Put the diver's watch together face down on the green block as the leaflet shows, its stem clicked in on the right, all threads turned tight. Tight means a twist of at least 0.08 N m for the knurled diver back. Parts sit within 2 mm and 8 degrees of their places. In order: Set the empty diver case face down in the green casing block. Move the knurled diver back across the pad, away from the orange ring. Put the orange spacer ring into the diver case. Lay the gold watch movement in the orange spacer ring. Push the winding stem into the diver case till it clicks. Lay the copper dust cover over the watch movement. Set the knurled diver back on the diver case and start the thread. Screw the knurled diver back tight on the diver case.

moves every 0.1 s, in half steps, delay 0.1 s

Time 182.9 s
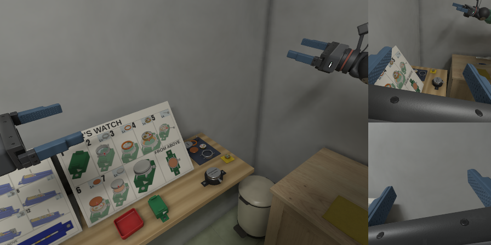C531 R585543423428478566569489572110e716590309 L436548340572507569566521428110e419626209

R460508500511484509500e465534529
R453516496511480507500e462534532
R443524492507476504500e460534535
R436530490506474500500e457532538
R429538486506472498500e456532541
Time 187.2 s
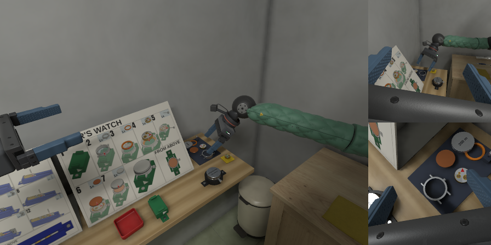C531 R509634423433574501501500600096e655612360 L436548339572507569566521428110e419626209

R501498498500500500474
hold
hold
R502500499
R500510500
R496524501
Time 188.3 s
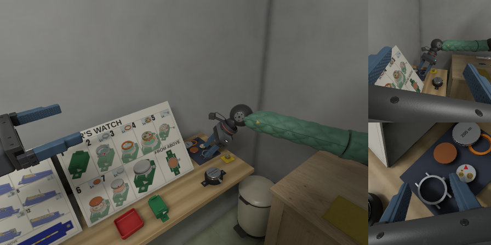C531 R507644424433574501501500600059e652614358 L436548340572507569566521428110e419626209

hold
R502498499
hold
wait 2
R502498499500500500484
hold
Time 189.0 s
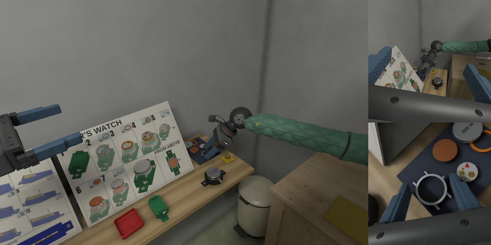C531 R507646424433574501501500600059e652615358 L436548340572507569566521428110e419626209

hold
hold
hold
R502496499500500500495
R501486498
R501466498
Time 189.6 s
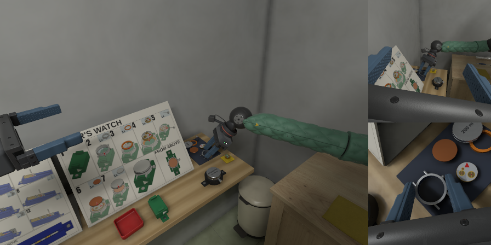C531 R507646424433575501501500600047e652615358 L436548339572507569566521428110e419626209

R496456487500508500500e492502500
R483460465500520500500e487518485
R473474445500530500500
R469484438500534500500
R467490439500536500500
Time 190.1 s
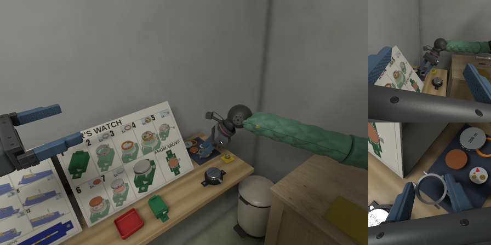C531 R503638416435575512518500598047e651618355 L436548339572507569566521428110e419626209

R465494440500538500500
R465494440501538502500
R466494441502538501500
R472494450500532500500
R484494467500520500500
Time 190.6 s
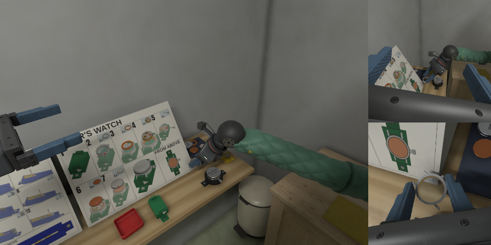C531 R494637401441574532548500588047e639631341 L436548339572507569566521428110e419626209

R490496482500512500500
R493498485500510500500e481504499
R493496483500510500500e491494517
R484490482500510500500e506462569
R483490480500510500500e525418624
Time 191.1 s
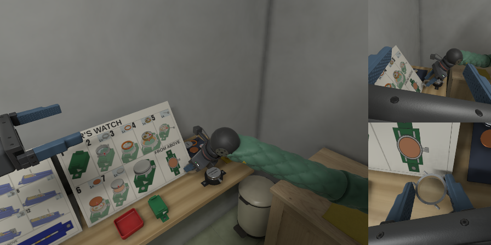C531 R490636395446575540560500580047e634635337 L436548340572507569566521428110e419626209

R493496485500508500500e532390647
R495498485500508500500e520386640
R496498487498508501500e503384629
R498498488498508501500e491386614
R496496487498508499500e476390601
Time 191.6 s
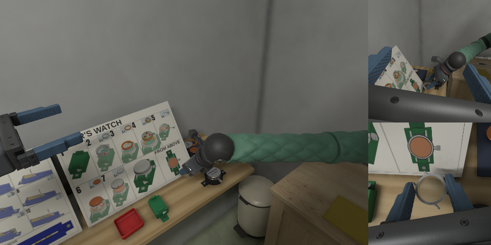C531 R486635391450574546567500574047e639609370 L436548340572507569566521428110e419626209

R496496487498508499500e467394590
R497498490499508498500e464406574
R497498489500508500500e462426555
R495496485500510500500e456436547
R486496473500518500500e425434550
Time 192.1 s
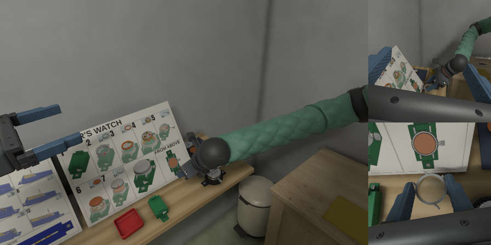C531 R484636387454574549573500568047e632584391 L436548340572507569566521428110e420626209

R473494458498530501500e395454538
R463494448499536498500e381490515
R463494446499538498500e389522492
R463494446500538500500e386516491
R463494446500538500500e377494495
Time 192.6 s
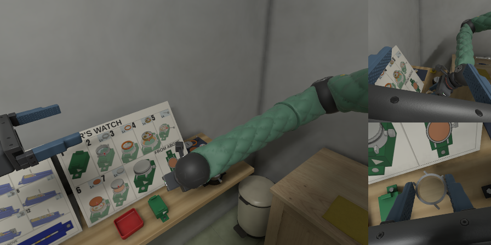C531 R476635376471575560590500544047e607577398 L436548339572507569566521428110e419626209

R462496451500536500500e374478497
R460496451500536500500e374474492
R463496453500536500500e379470487
R463494453500534500500e386468482
R472496464500526500500e413476482
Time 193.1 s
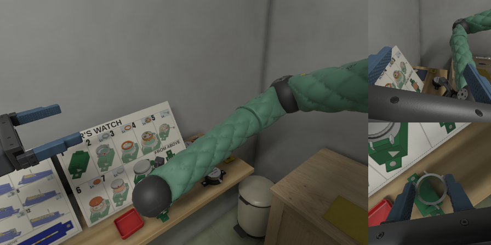C531 R465635363493574567599500511047e574571396 L436548340572507569566521428110e419626209

R482496476498518501500e443488484
R492496488498512501500e468494491
R500496494
hold
hold
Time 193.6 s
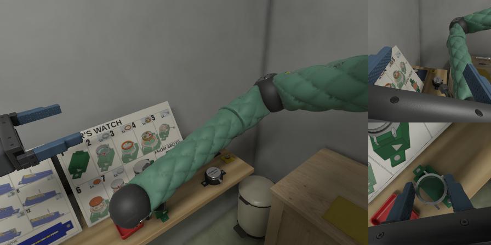C531 R461635358501575567600500498047e561568393 L436548339572507569566521428110e419626209

R502506508e494494500
R501516516500502500500e490484503
R503522522500504500500e485472505
R503522518e481466506
R503520511500502500500e480472502
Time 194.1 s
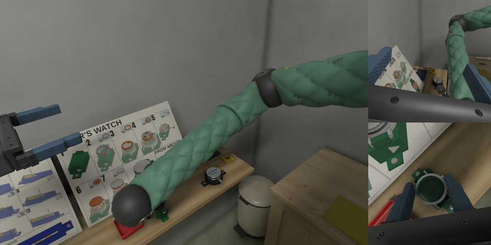C531 R461639362502574567600500496047e560564394 L436548339572507569566521428110e419626209

R503514503e481482499
R502506499e487492498
hold
hold
hold
R502500499500500500511
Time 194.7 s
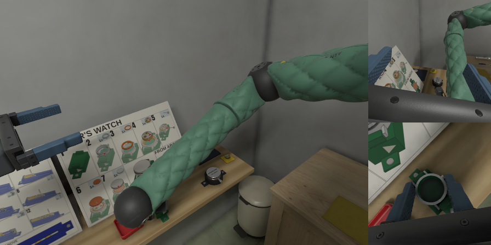C531 R461641363503574567600500496047e557559395 L436548339572507569566521428110e419626209

hold
hold
hold
hold
hold
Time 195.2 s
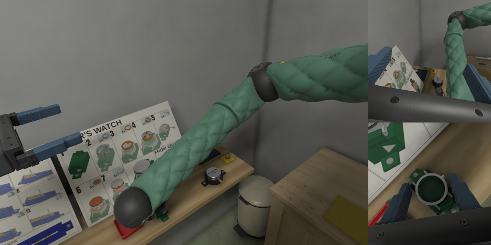C531 R461642363503574567600499496058e557559395 L436548339572507569566521428110e419626209

hold
R502478499e487468506
R507458504500498500500e486436515
R526452523500488500500e521432529
R551458545500476500500e563436542
R569466561500468500500e592436547
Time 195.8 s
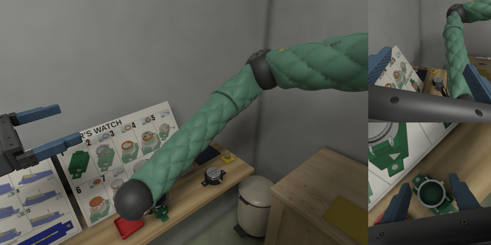C531 R463635365501574567600499500058e557549398 L435548339572507569566521428110e419626209

R570474566501466502500e601438543
R570480571501464502500e610438538
R565482568500464500500e613452528
R560484567500464500500e622464522
R558486568501464502500
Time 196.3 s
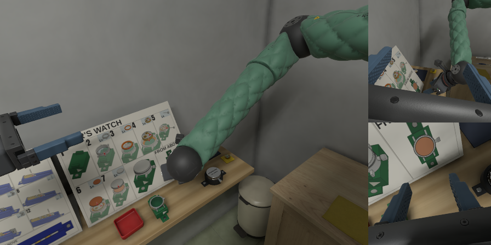C531 R481629384479574564595500531058e587532410 L436548340572507569566521428110e419626209

R555486571502464501500
R553490572502462501500e603454502
R545494572501462502500e610476496
R539496572500464500500e622516488
R534502571500464500500e616538482
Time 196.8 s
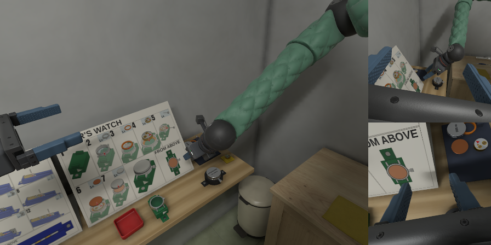C531 R494627403457573554578500562058e619522411 L436548339572507569566521428110e420626209

R525502574501464502500e592532480
R515510577501464502500e562528483
R502514577501464502500e534520490
R488524579501462502500e501518498
R474526579501464502500e467502508
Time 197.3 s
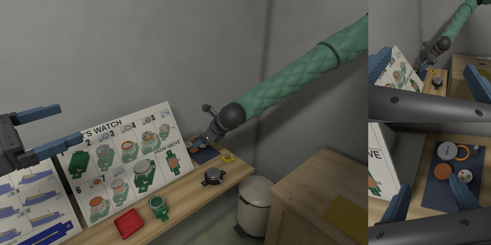C531 R500630423442573536553500585058e642529407 L436548339572507569566521428110e420626208

R461532570501470502500e426486518
R455534564501474502500e394464524
R460524541502482499500 Le496500507
R472514525502490499500
R488508510
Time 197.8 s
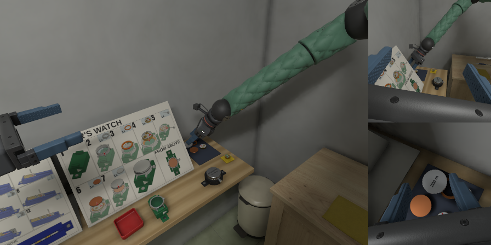C531 R490638441434572521530501595058e627523410 L436548340572507569566521428110e420625208

R499496502500498500500
hold
hold
hold
hold
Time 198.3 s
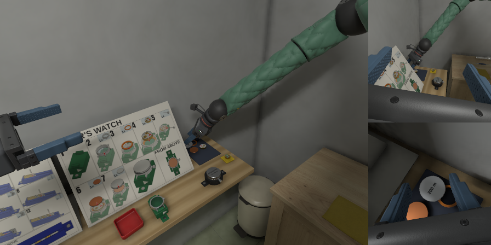C531 R488639443433572518527500596058e622521411 L436548339572507569566521428110e419626208

R501500496
R503502495
hold
R503498497
hold
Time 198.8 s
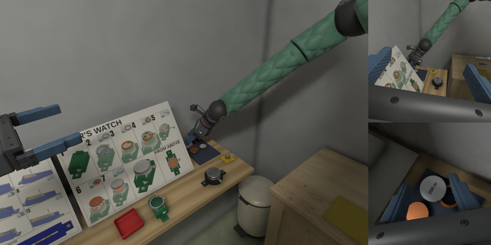C531 R487640443433572518527500596058e622522411 L436548339572507569566521428110e420626208

hold
R498510499
R494524502
R494528502
R498522501
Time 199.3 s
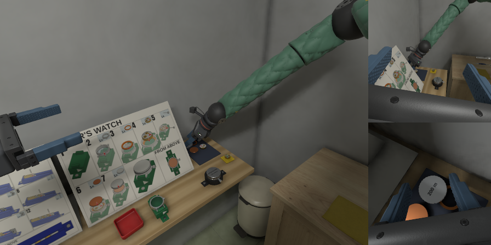C531 R486643444433572518527500596058e620524411 L436548339572507569566521428110e419626208

R501512498
R503502497
hold
hold
hold
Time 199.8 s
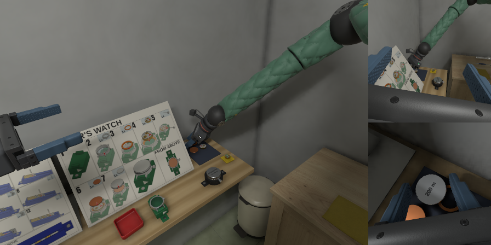C531 R486646444433572518527500596058e620527411 L436548339572507569566521428110e420626208

hold
hold
hold
R503496497
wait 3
R501498498500500500482
hold
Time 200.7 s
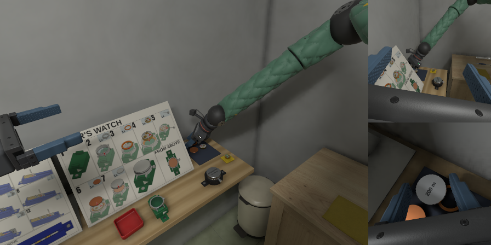C531 R486646444433572518527500596058e620527411 L436548339572507569566521428110e419626208

hold
hold
hold
R503498497501500502493
R503488497
R503472497500500500504
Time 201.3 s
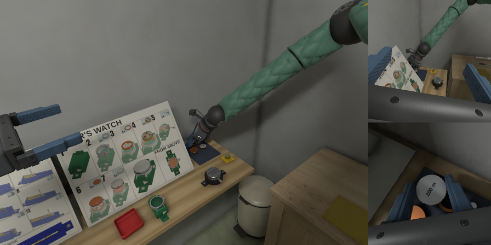C531 R486646444433572519527500596046e620528411 L436548339572507569566521428110e420626208

R513460488e489456503
R527458467 Le497500511
R544472447
R559494432
R560506429e572540482
